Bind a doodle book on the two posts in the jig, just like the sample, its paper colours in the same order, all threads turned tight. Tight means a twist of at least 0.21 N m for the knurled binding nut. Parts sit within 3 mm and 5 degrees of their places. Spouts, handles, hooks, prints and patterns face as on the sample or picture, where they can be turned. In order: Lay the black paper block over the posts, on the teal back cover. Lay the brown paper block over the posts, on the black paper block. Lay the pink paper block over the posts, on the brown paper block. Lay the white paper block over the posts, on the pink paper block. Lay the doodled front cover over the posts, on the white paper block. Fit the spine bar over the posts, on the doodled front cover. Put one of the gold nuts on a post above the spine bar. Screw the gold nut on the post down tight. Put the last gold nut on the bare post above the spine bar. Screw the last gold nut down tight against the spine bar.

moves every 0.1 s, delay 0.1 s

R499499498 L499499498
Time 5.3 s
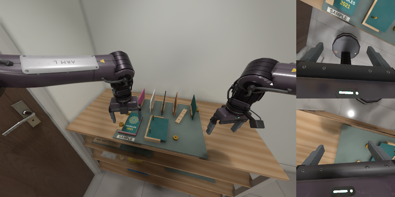C537 R582603325500600500401500488110e615517261 L473601338500600500599500512110e422517285

L495499497
L488500495e496493494
L475500492e486491489
L462500488e473496485
L454500485e466500482
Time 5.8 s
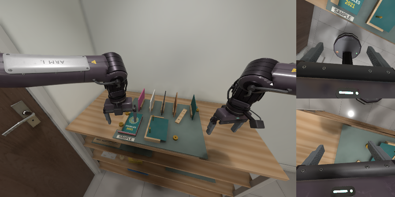C537 R581603325500600500401500488110e615517261 L463601335500600500599500512110e414514280

L450501484e466501480
L453501485e469502480
L459501487e474503481
L469500490e482503486
L480499493e489502491
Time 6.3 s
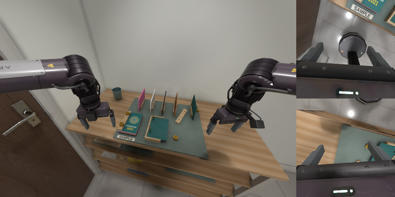C537 R582603325500600500401500488110e616517261 L442602329500600500599500512110e401515270

L490500495e496501497
L496500497
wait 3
L499499499
L499499498
L498499498
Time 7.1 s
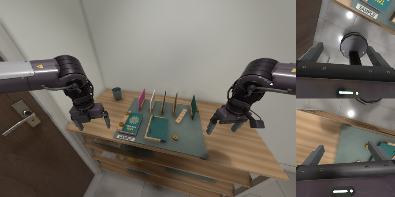C537 R582603325500600500401500488110e616517261 L438602328500600499599500512110e397516267

hold
L499499498
hold
hold
B502501500
B508502500
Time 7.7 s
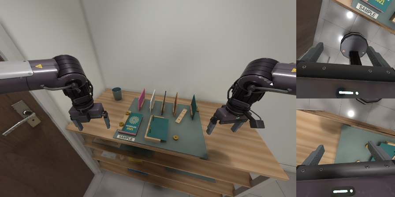C537 R582603325500600500401500488110e616517261 L438601327500600499599500512110e396516267

B517504500
B525506500
B532508500
R498500502 B537510500
B542511500
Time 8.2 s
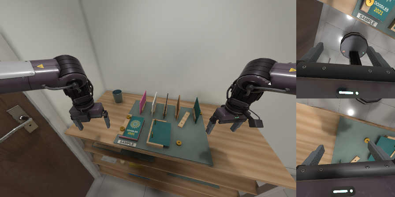C537 R581603326500600499401500488110e615517262 L438602328500600499599500512110e397516268

B545512500
B546512500
B546512500
B545511500
B542510499
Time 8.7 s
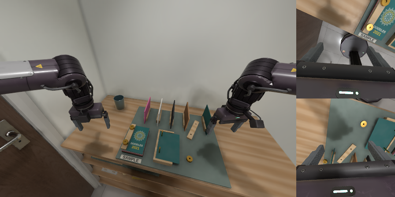C537 R582603325500600500401500488110e616517261 L438601327500600499599500512110e397516267

B538509499
B533508500
B526507501
B518505500
B511503500
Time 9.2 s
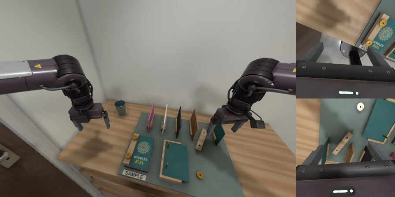C537 R582603325500600499401500488110e616517259 L438601326500600499599500512110e397515265

hold
hold
hold
hold
hold
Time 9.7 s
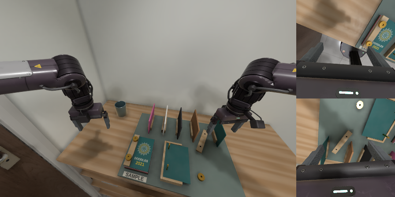C537 R582603326500600500401500488110e616517261 L438601327500600500599500512110e396516267

hold
hold
hold
hold
hold
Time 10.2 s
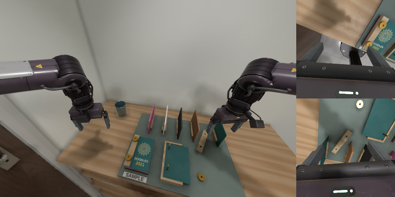C537 R582603325500600500401500488110e616517261 L438601327500600499599500512110e397516267

hold
hold
R501499499501499501500
R502499499501498501500
R504500499501498502500
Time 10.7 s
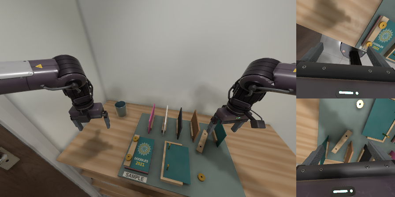C537 R582603325499600500401499487110e617518260 L438601327500600499599500512110e397516267

R505500499502497502500e503502495
R505500499503496503500e504503493
R505501499503495503500e505504492
R505502499504495504500e506507491
R505503500504494505500e508510490
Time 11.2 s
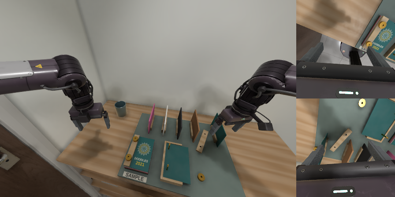C537 R585604326493600505402494479110e620521255 L438601327500600499599500512110e397516267

R504503500505492505500e508511490
R502505500506491505500e508513490
R500506501506490506500e509516490
R497507502507489506500e508518492
R493507503508488506500e508520493
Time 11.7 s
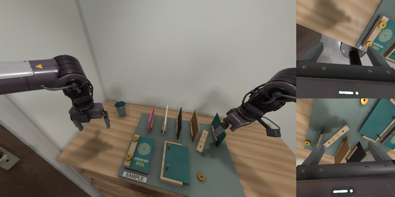C537 R586608328480597513409486461110e625530248 L438601327500600499599500512110e396516267

R489508503508487507500e508522494
R485508505509485507500e507525498
R481509506510483506500e507527500
R476508507512482506500e506529501
R470507508513481506500e504530505
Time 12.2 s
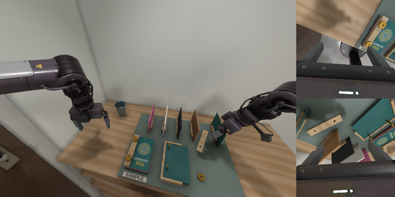C537 R577613331462590521427485433110e629543246 L438601327500600499599500512110e396516267

R465505509513479506500e503531511
R460504510514478505500e502530516
R456501511516477504500
R453498509517476504500e497525521 Le502500502
R450496508518475503500e496521525
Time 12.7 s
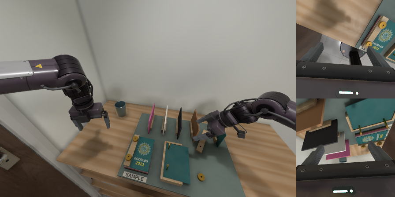C537 R555615337444579524463502407110e629557253 L438601327500600499599500512110e396516267

R450494506518475500500e493515528
R453495503517476498500e491511529
R460497501516478496500e490508529
R467500499514480493500e489503529
R473501498513482490500e488497529
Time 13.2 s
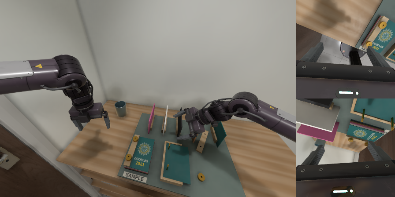C537 R532613339437575521507532406110e624562268 L438601327500600499599500512110e397516267

R478501498513482488500e488493526
R483502498513482486500e487490525
R487502500514483485500e487486525
R491501501514483485500e487483522
R495500502513484484500e487480520
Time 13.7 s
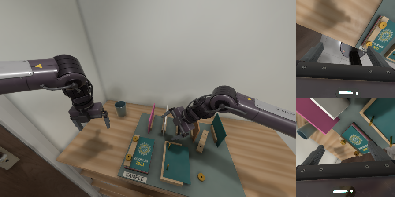C537 R523615339451584522547547426110e618556280 L438601327500600499599500512110e397516267

R500499503512485483500e487476518
R505499504512486483500e486477515
R509497507512487483500e487476512
R514497508511488482500e487476510
R517494509510490482500e487476508
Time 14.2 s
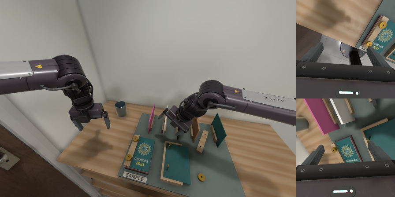C537 R527614343472591532578540453110e611543287 L438602327500600499599500512110e397516267

R519492510510492483500e488476505
R520491510510492483500e489477503
R520490509509493484500e489478502
R520489509507495485500e491480501
R520488509506496486500e490482501
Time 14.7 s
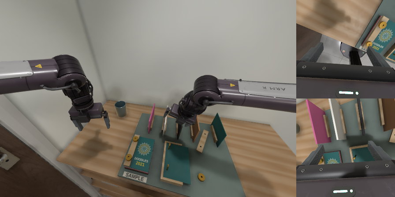C537 R538609349495589545593520471110e606530287 L438601327500600499599500512110e397515267

R519488508506496487500e491483500
R517488507506497489500e492485499
R515489505505497491500e494488498
R512491503503498492500e495491499
R509493502502499494500e494493501
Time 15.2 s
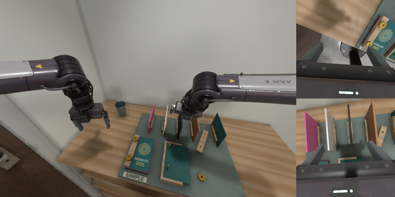C537 R547604353509584553597504478110e603523286 L438601327500600499599500512110e397516267

R506494502502499496500e496495501
R504496501e497497501
R502498499501500499500
hold
hold
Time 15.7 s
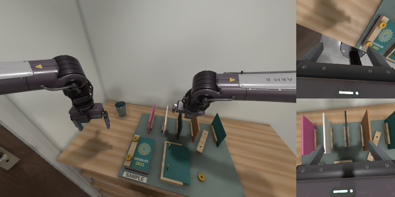C537 R549602354512582555598500478110e603521285 L438602327500600499599500512110e397516267

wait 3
R500499498
hold
hold
R500504501500500500460
R501510504500500500460
R502516507500500500460
R503520510e498513510
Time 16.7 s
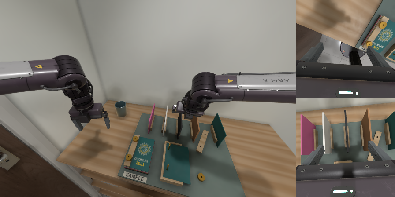C537 R549605356512583555598500479110e602523287 L438602327500600499599500512110e397516267

R503521511500500500460e499518511
R503521510500500500460e499518511
R503521510500500500463e499517510
R502521510e499519510
R503521510e498517509
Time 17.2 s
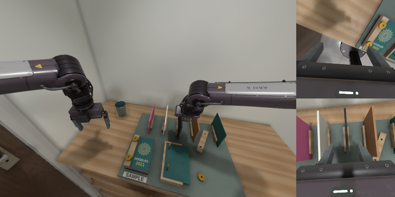C537 R550617362512583555598500478042e602533292 L438601327500600499599500512110e397515267

R503521511
R503522510
R502521510e496514508
R502518510e498518507
R502516509e498516506
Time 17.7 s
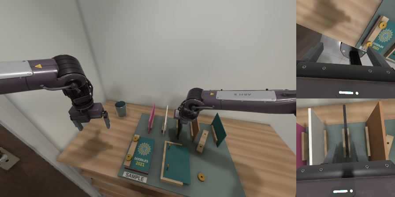C537 R552630369512583555598500478040e601540296 L438601327500600499599500512110e397515266

R502512507
R501508504
R500503501
hold
hold
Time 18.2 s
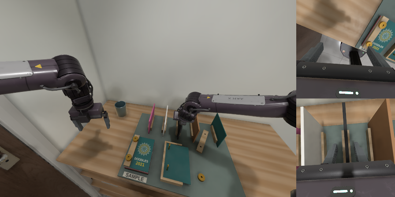C537 R553635372512583555598500478040e600543297 L438601327500600499599500512110e397515266

R500499499500500500460
hold
hold
hold
hold
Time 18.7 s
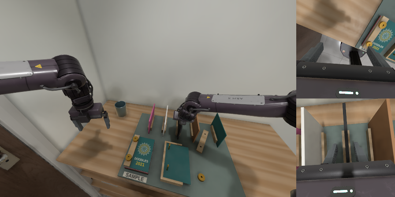C537 R553635372512583555598500478029e600543297 L438601327500600499599500512110e397516266

hold
hold
hold
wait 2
R499491497
R499481496
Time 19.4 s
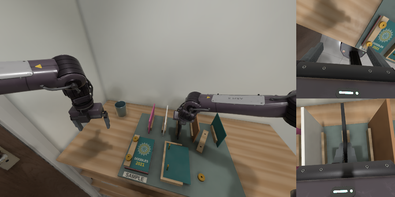C537 R553635372512583555598500478007e601543297 L438601327500600499599500512110e397516266

R499470494501500501500
R499465491501500502500
R499469487502500506500
R499479482502500512500
R499487478503500516500
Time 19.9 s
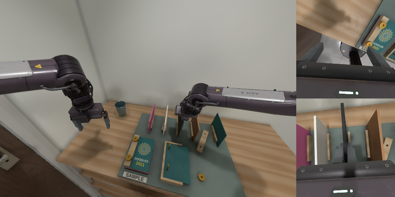C537 R552620367506582556597507479007e610540288 L438601327500600499599500512110e397515266

R498491476504500518500
R498491475505500518500
R498491474505500518500
R497491474504500518500
R497492475504500519500
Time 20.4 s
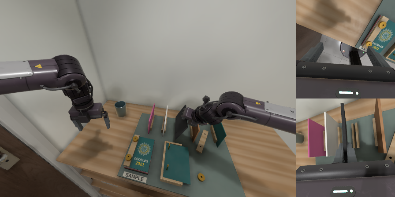C537 R551615354480576562589540480007e626551264 L438601327500600499599500512110e396516267

R497494475505500519500
R497498475505499518500
R497503476504499518500e504521452
R497506477504500519500e500517455
R497508478505500519500e497506463
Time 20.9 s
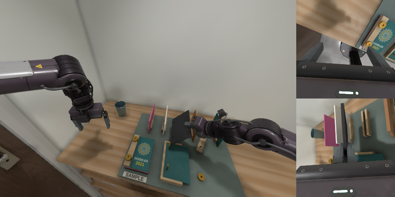C537 R550614342455559567569570485007e630563236 L438601327500600499599500512110e396516267

R497510477505500518500e497495472
R497509477504500518500e498490481
R497508478504500519500e499489491
R498508478505500519500e500488503
R499509478505500519500e503489513
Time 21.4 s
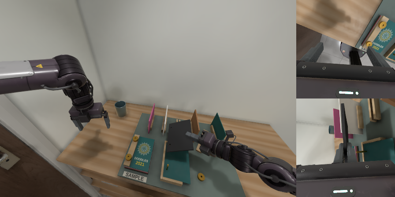C537 R549620330439535571541591491007e630558226 L438601328500600499599500512110e397516267

R499509478505500519500e502495524
R499508478505500518500e502500533
R498510478504500516500e502506543
R498513479504500514500
R498517482503500511500
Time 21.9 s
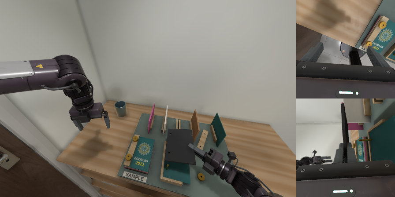C537 R548626318431508572509600497007e630559244 L438601328500600499599500512110e397516267

R498518485503500507500
R497515489e493520525
R497510493501501501500e496513511
R499504496500501500500
hold
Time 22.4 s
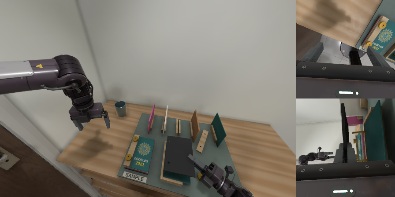C537 R548635311431500572500600500007e627568256 L438601327500600499599500512110e397516267

hold
R499499500
hold
R500502499
R500505498
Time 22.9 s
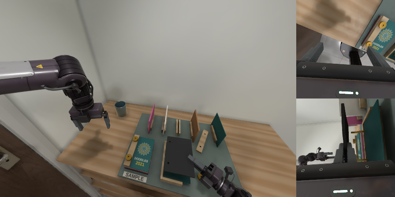C537 R548635312431500573500600500007e627568257 L438602327500600499599500512110e397516267

R499506499499501500500
R499506499e498507502
R499504498e499506499
R498502497e499505499
R499501498e500501500
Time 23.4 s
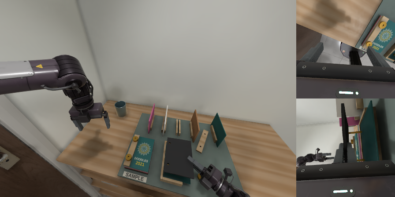C537 R548638312432501573500600499007e627570257 L438601327500600499599500512110e397516267

R501501498e500501499
R500505499500500497500e502498496
R498510500499500493500e502498494
R497512500498500489500
R497513499497500488500
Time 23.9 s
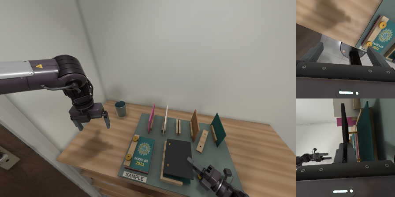C537 R547641312432507573508600498007e627569255 L438601327500600499599500512110e397516267

R498510499498500491500
R499507499499500494500
R498503499499500496500
hold
hold
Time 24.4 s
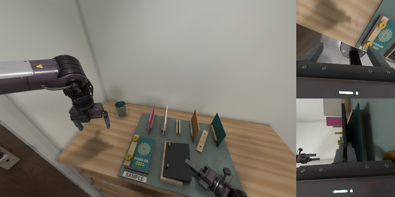C537 R547646312434518573521598495007e628567254 L438601327500600499599500512110e397516267

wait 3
R498499499
hold
hold
R498499499500500500510
R498500499500500500509
hold
R498499499
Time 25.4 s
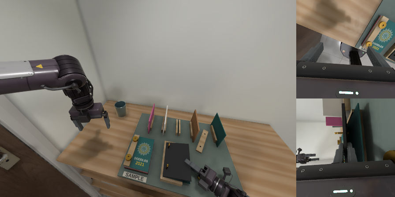C537 R547646312434518572521598494017e628568254 L438601327500600499599500512110e396516267

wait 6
R500499499
hold
hold
hold
R499503499499500496500
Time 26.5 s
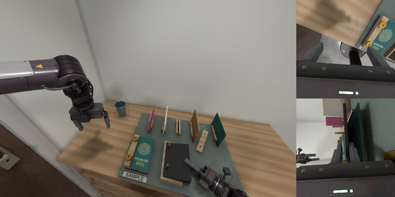C537 R547646312434518572521598494016e628568254 L438601327500600499599500512110e397516267

R500506500498500491500
R503506503498500488500
R507505506498500487500
R511502510497500488500
R513500513497500489500
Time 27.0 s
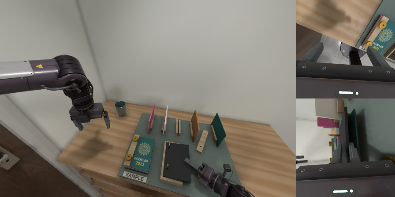C537 R550649315439535571540591490016e630562250 L438601327500600499599500512110e397516267

R513500515497500488500
R513500516497500485500
R512499515496500483500
R511496513496500483524
R511485511496500483500
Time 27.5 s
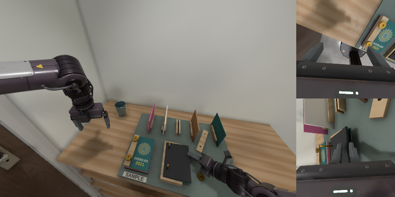C537 R557649324452554569564575485016e630555243 L438601327500600499599500512110e397516267

R510475508496500483500
R509469507496500483500
R508468509495500482500
R509472514495499482500
R512477521496499482500
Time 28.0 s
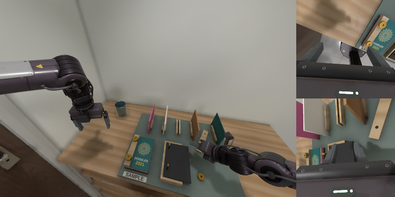C537 R563633330472572564585549481040e630551237 L438601328500600500599500512110e397516268

R514482528496500482500
R514485532496501482500
R514486534495500483500
R514487533495500483500
R512487530496500483500
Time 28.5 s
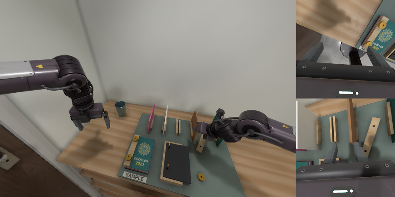C537 R570625348498581558596518479040e628558258 L438602327500600499599500512110e397516267

R511489526497500485500
R508492518497500489500
R504495510498500493500
R502497504
hold
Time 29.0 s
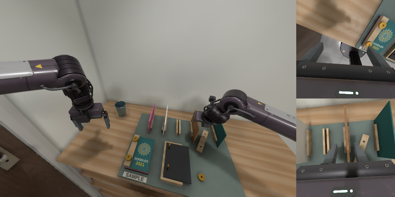C537 R574621357512583555598500479040e623561271 L438601327500600499599500512110e397516266

hold
hold
hold
hold
R500506503
R501512507
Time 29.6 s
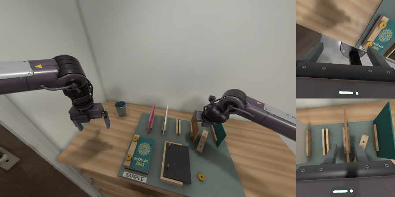C537 R574622358512583555598500479040e622561272 L438601327500600499599500512110e397516267

R503519512
R504523515
R503522513
R502516510
R501510507
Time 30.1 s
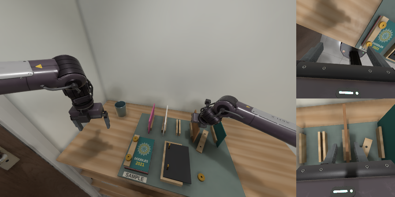C537 R576633365512583555598500479040e621565274 L438601327500600499599500512110e396516267

R500506503
R499503500
hold
hold
R500498499500500500460
hold
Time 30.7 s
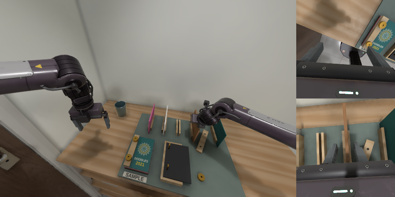C537 R576635367512583555598500479040e620565275 L438601327500600499599500512110e397516267

hold
hold
hold
hold
hold
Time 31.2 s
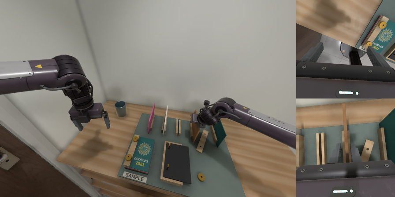C537 R576635367512583555598500479008e620565275 L438601327500600499599500512110e397516267

hold
hold
hold
R499491498e499496503
R498481496e499492503
R498469494
